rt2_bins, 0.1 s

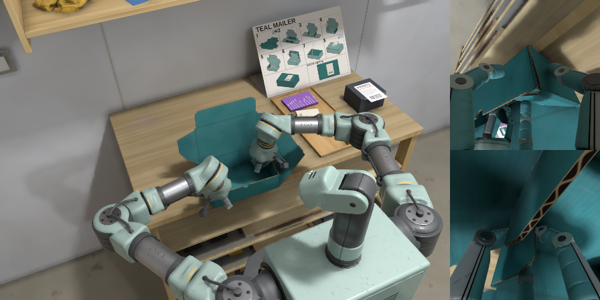R 600 -109 17, 26 3 -96, 15 99 7, 0, tips 0 -7 144, 4 7 145, -6 5 145. L 515 80 53, 41 -20 -89, 31 95 -7, 66, tips 0 42 146, 33 -19 146, -38 -20 146. Base. Camera -318 356 1061, 69 -26 -68, -39 -92 -5

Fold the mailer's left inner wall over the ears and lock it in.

0 128 128 128 128 128 128 220 128 128 128 128 128 128 128 128 128 128 129 128 136 127 116 144 128 128 128 128 128 128 128 128 128 128 128 128
